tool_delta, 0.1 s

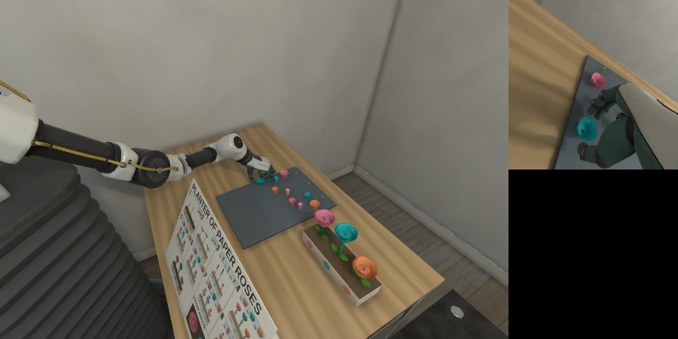R -6 656 741, 0 100 0, 96 0 28, 44, tips 15 18 124, 24 77 125, 7 77 125, -10 40 66, -22 39 59. Base. Camera 697, -3 63 77, 100 5 0

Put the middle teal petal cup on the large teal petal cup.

R501500505500500500499t500500500i500499500m500499500r500500501l500500500 B500500500
